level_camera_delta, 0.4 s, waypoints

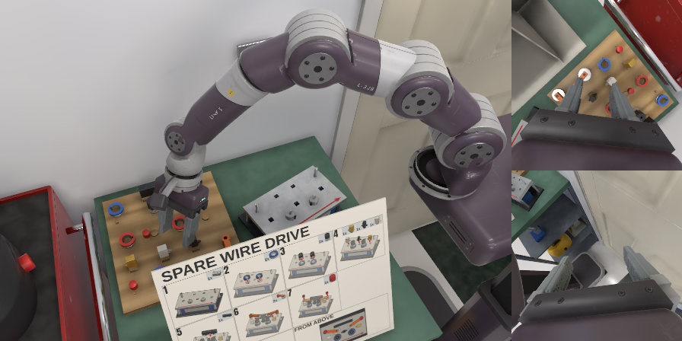R 679 696 861, -66 74 9, 23 9 97, 94. L -158 751 454, -18 93 -32, -85 2 52, 49. Base. Camera 884, 0 77 63, 100 0 0

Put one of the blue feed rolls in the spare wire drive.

R500500499 L452517463502525500500 B500500500
